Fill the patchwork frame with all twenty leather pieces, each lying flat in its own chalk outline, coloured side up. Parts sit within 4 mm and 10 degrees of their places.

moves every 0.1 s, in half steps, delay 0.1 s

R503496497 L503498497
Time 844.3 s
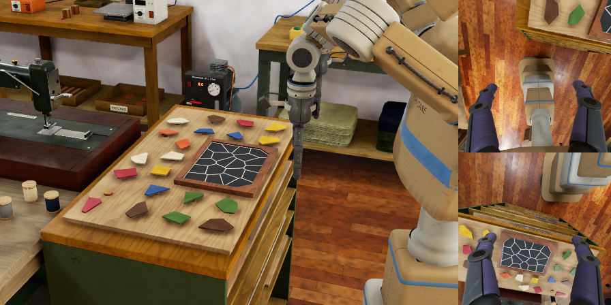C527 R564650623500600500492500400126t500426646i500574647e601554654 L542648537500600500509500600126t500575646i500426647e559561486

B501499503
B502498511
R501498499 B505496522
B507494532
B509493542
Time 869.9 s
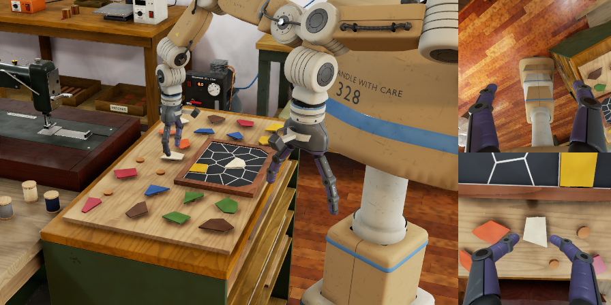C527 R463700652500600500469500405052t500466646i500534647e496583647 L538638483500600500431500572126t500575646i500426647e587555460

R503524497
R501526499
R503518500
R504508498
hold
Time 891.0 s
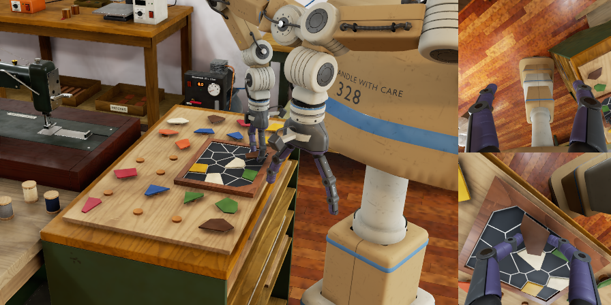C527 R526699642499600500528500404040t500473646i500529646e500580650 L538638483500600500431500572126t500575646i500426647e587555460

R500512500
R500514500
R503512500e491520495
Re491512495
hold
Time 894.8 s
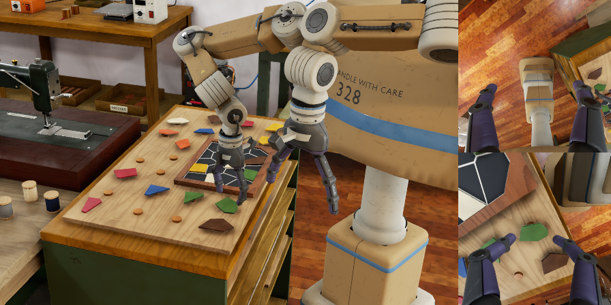C527 R506698581500600500564500423063t500460646i500539646e483613624 L538637483500600500431500572126t500575646i500426647e587554460

hold
R503496497511500494500e485502469
R503494497521500489500e470494442
R500494497525500488500e467484428
R500500497524500489500e471480432
R501514499520500491500
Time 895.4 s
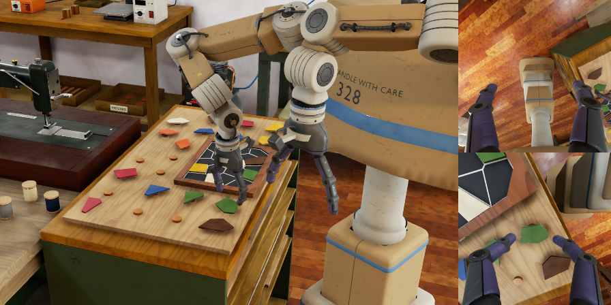C527 R506698581506599511564505423063t500460646i500539646e478612615 L538638483500600500431500572126t500575646i500426647e587554460

R503530500515500492500e491506451
R506532500513500495500e494510459
R503524500508500497500e498506470
R503510500
hold
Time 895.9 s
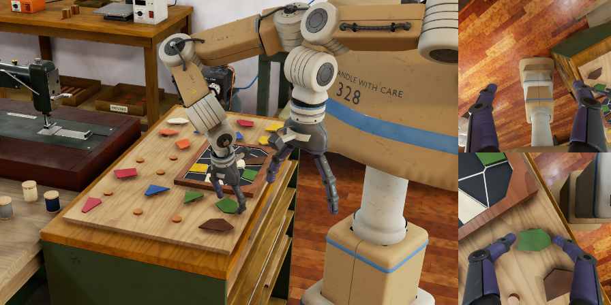C527 R506705581513596525564511424063t500460646i500539646e476612603 L538637483500600500431500572126t500575646i500426647e586554460

Ri500501501
hold
Rt500505500i500495501
R503500500501500501500
Rt500505500
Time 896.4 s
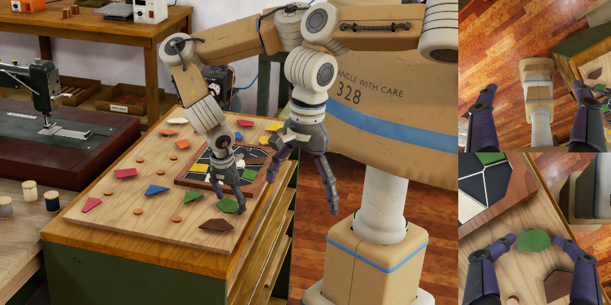C527 R506705581513596525564511424062t500460646i500539646e476612603 L538638483500600500431500572126t500575646i500426647e586554460

Rt500505499i500495500
Rt500505500i500495500
hold
Rt500501500i500498500
Ri500497500
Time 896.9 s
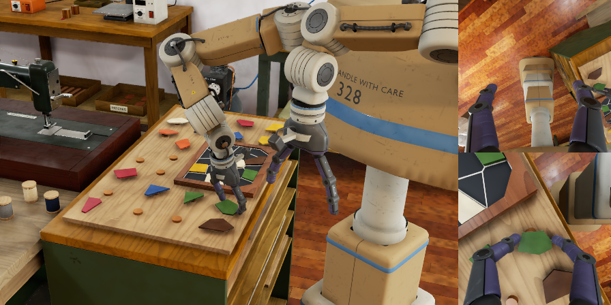C527 R506705580513596525565510424053t500468646i500537646e476612603 L538638483500600500431500572126t500575646i500426647e586554460

hold
hold
Ri500496500
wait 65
Rt500499500i500497500
Rt500496500i500499500
Rt500494500i500500501e497496492
hold
hold
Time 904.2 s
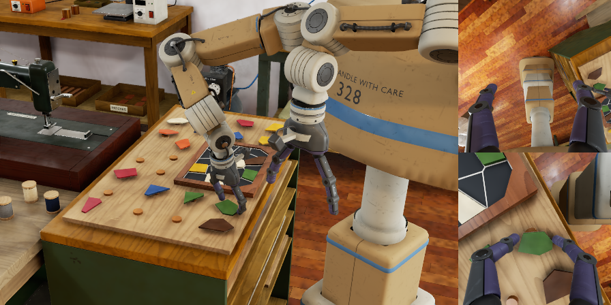C527 R506705581513596525565511424058t500464646i500539646e475611602 L538638483500600500431500572126t500575646i500426647e586554460

hold
R501490501t500499500
R501476501e493478490
R503464500i500499500e490466488
R504460498e490464490
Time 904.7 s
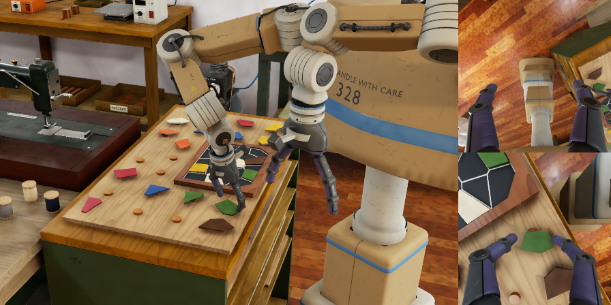C527 R506702581513596525564511424060t500462646i500538647e475609602 L538638483500600500431500572126t500575646i500426647e586554460

R506472500e494476495
hold
R503496500
hold
hold
Rt500496502i500504501
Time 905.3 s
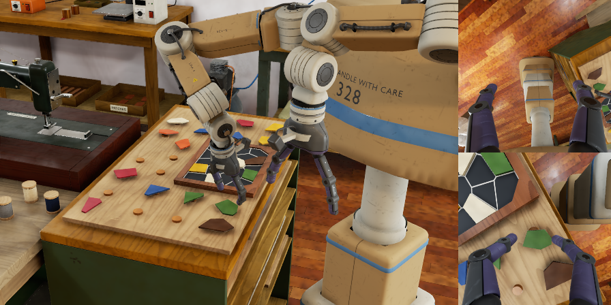C527 R506698581513596525564511424059t500462646i500538647e473604601 L538638483500600500431500572126t500575646i500426647e586554460

Rt500486503i500514502
Rt500475502i500527501
Rt500470499i500527500
Rt500480498i500524498
Rt500489498
Rt500494498
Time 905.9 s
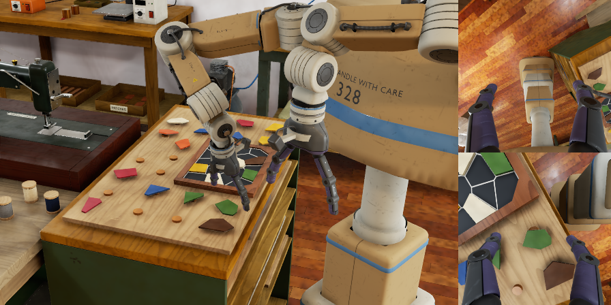C527 R506698581513596525564511424121t500430648i500567648e473604601 L538638483500600500431500572126t500575646i500426647e586554460

hold
Rt500502500i500496500
R503496500500498500500t500513500i500488500
R504498498497494500500e498494496
R503500497496488499500t500510499i500490499e497488492
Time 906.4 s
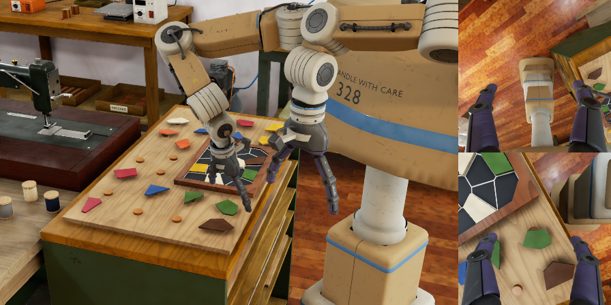C527 R506698581513596525565511425123t500430647i500569648e473604600 L538638483500600500431500572126t500575646i500426647e586554460

R503500497494484497500t500507499i500491499
R503498497493482499500t500506500i500490500
R503500497493480499500t500506500i500489500
R503500497493480499500t500506500i500488500
R503500497493480499500t500507500i500489497
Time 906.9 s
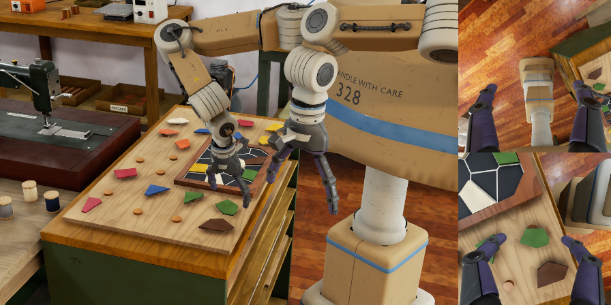C527 R506698580511597522575506435093t500444646i500553647e473603600 L538637483500600500431500572126t500575646i500426647e587554460

R504500496493478499500t500507500i500489492
R506500497493478499500t500508500i500488486
R503500497493480499500t500508497i500488486
R503500497493480499500t500508494i500496493
R503502497492478500500t500508491i500497496
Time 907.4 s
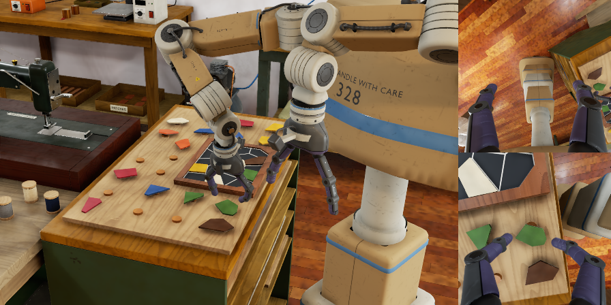C527 R506699579508598517587501450062t500455645i500533634e473603602 L538638483500600500431500572126t500575646i500426647e587554460

R503502497492478500500t500511488i500498499
R503500497494480500500t500509496
R504500496494480500500t500497502
R504500496494478500500t500498500
R503498497493478502500t500501494
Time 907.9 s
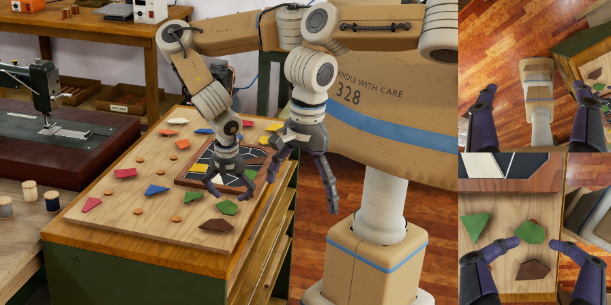C527 R506700578506599512595498468046t500467636i500530631e474604604 L538638483500600500431500572126t500575646i500426647e587554460

R503498497493480502500t500505493
R503498497494480500500t500504496
R504498496494480500500t500499500i500498499
R504496496493478502500t500501501i500494498
R503496497493478502500t500498501i500499500
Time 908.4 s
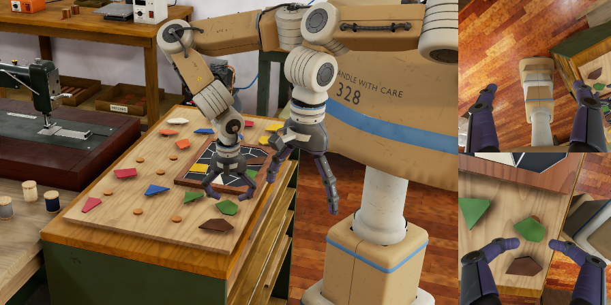C527 R506701577504600508599497487044t500469631i500529631e474605606 L538638483500600500431500572126t500575646i500426647e587554460

R503496497493480502500t500502499i500497499
R504498496494480503500t500499500i500502501
R504498496494478503500t500501499i500498499
R503500497496480502500t500503499i500495499
R503502497496484502500t500504499i500494498
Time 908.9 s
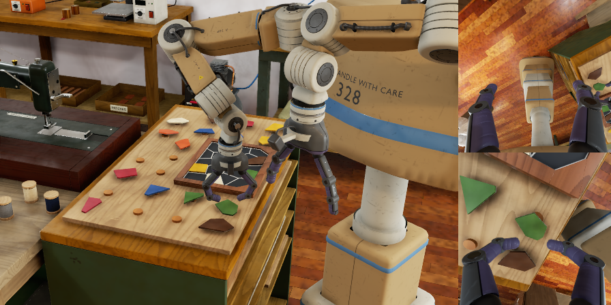C527 R506701575501600502600499508042t500468631i500527630e475605609 L538638483500600500431500572126t500575646i500426647e587554460

R503504497497488503500t500501499i500504501
R503506500499492501500
R503504500t500499500
R503500500
hold
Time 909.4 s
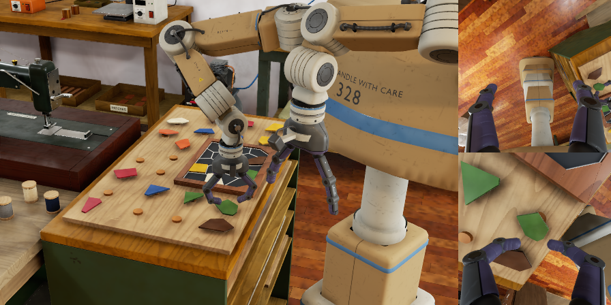C527 R506702575500600500598500518041t500470630i500528630e475606610 L538638483500600500431500572126t500575646i500426647e587554460

hold
hold
R500490506500486500500t500498500i500502500
R496484513500470500500
R495492520499456501500t500498500i500502500
R494502524499446501500
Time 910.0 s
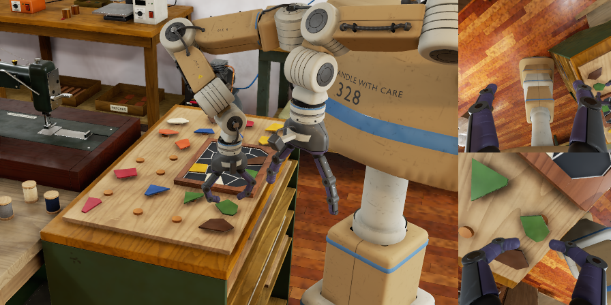C527 R505701577500600500595500532045t500469630i500530630e476605612 L538638483500600500431500572126t500575646i500426647e587554460

R495508520500456500500
R496508513500472500500
R500504506500488500500
hold
hold
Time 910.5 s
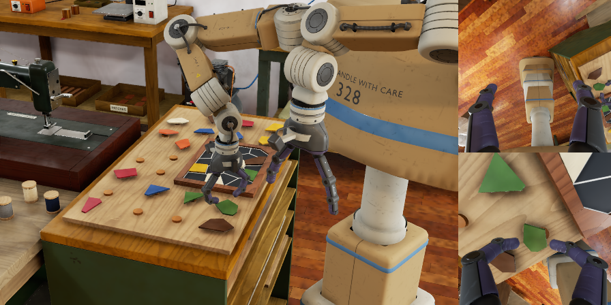C527 R504703580500600500583500556046t500468630i500531630e478604619 L538638483500600500431500572126t500575646i500426647e587555460

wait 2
R503496500508500497500
R503494497517500494500
R501494496521500492500
R500498497521500492500e484498441
R501512501517500494500
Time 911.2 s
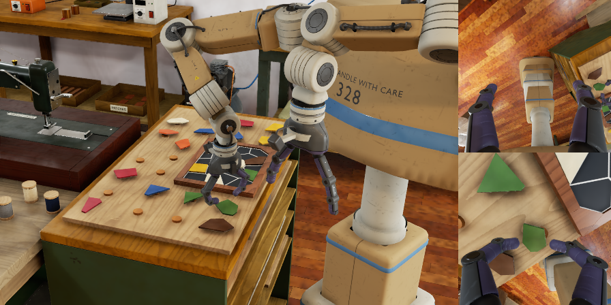C527 R504703580504600509582492556046t500468630i500531630e475605611 L538638483500600500431500572126t500575646i500426647e587555460

R503524503513500495500
R504524504510500495500
R504518501507500498500
R503508500503500500500
hold
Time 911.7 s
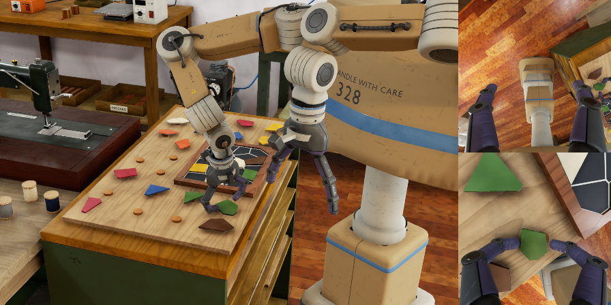C527 R504708581508597521582481554046t500468630i500531630e474608602 L538638483500600500431500572126t500575646i500426647e586554460

hold
hold
R503498500t500503500i500495500
R503500500
R503500500t500505500
R503500500t500506500i500495500
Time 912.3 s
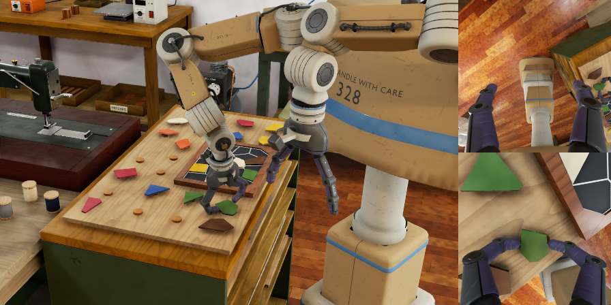C527 R504709581508598520582481554041t500470630i500528630e474608602 L538638483500600500431500572126t500575646i500426647e587554460

Rt500501500i500499500
hold
Ri500499499
Rt500501500i500498499
Rt500501500
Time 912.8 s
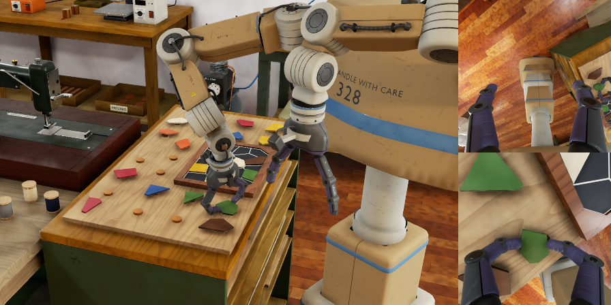C527 R504709581508598520582482554038t500472630i500526630e475609602 L538638483500600500431500572126t500575646i500426647e586554460

hold
hold
R503496500
R503494500
R503492500
